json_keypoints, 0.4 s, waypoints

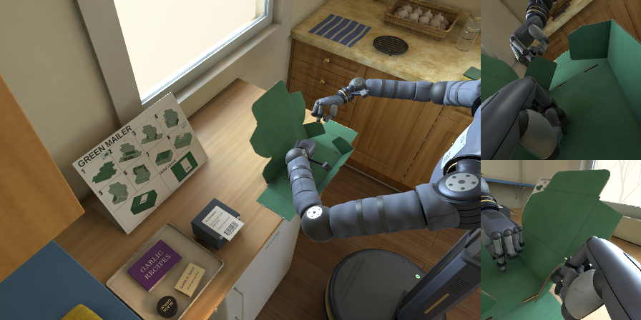R 570 -159 955, -5 66 -75, 77 50 40, 0, tips 21 44 80, 17 49 125, 6 43 75, -10 40 66, -22 39 60. L 529 -12 904, 6 -28 -96, -19 94 -29, 0, tips 21 -44 80, 17 -48 124, 6 -44 74, -10 -40 66, -23 -39 60. Base. Camera 210 882 1957, 38 -53 -76, -81 -58 0
{"right": {"points": [575.1, -238.8, 1044.5, 562.0, -164.3, 950.9, 577.3, -154.2, 958.9], "thumb": [21.5, 44.0, 80.2], "index": [17.3, 49.0, 124.9], "middle": [5.7, 43.2, 74.6], "ring": [-10.1, 39.9, 66.3], "little": [-22.4, 38.5, 59.9]}, "left": {"points": [521.5, 22.1, 1019.4, 526.7, -2.4, 901.6, 530.4, -21.2, 907.3], "thumb": [21.3, -44.1, 80.4], "index": [17.2, -47.5, 124.4], "middle": [5.8, -43.6, 74.5], "ring": [-9.9, -40.1, 66.0], "little": [-22.5, -38.7, 59.5]}, "base": [0.0, 0.0, 0.000]}

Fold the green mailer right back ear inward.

{"right": {"points": [546.3, -192.7, 1040.5, 550.2, -117.9, 946.2, 564.0, -108.0, 956.8], "thumb": [22.4, 44.6, 81.1], "index": [17.4, 48.8, 125.2], "ring": [-10.3, 39.9, 66.8], "little": [-22.1, 38.4, 60.3]}, "left": {"points": [520.3, 22.4, 1011.2, 524.9, -0.8, 893.2, 528.7, -19.6, 898.7], "thumb": [21.5, -44.4, 80.6], "index": [17.2, -50.5, 125.4], "middle": [5.8, -43.6, 74.4], "ring": [-10.4, -39.7, 67.3], "little": [-22.4, -38.8, 60.0]}, "base": [0.4, 0.0, 0.000]}
